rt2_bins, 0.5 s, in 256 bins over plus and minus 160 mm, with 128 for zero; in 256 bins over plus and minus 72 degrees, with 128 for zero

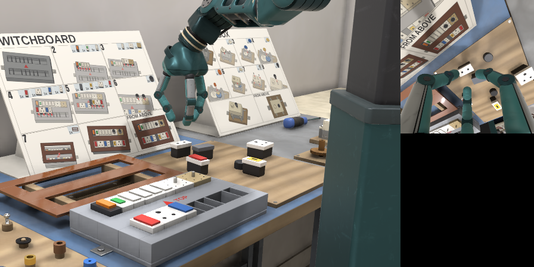R 513 233 89, 0 -1 -100, -35 -94 1, 37, tips 0 -27 152, 23 14 152, -23 13 152. Base. Camera -674 336 340, 97 -11 -23, -11 -99 4

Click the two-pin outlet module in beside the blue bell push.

0 128 128 108 128 128 128 190 128 128 128 128 128 128 128 128 128 128 128 128
